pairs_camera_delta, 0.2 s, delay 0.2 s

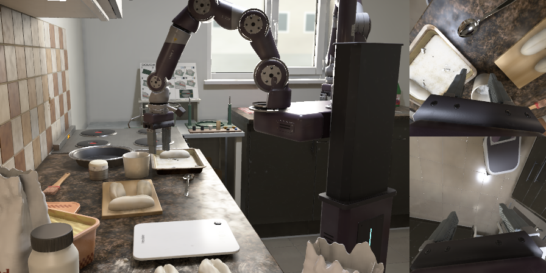R 543 -103 1702, 0 98 21, -84 12 -52, 94. L -152 40 1334, -1 98 21, -66 15 -73, 50. Base. Camera 407, 0 -98 -20

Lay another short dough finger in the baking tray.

R: position x=+0 y=+0 z=+0 | L: position x=-11 y=+22 z=-78 rotation rx=-1.1 ry=+16.7 rz=+3.7
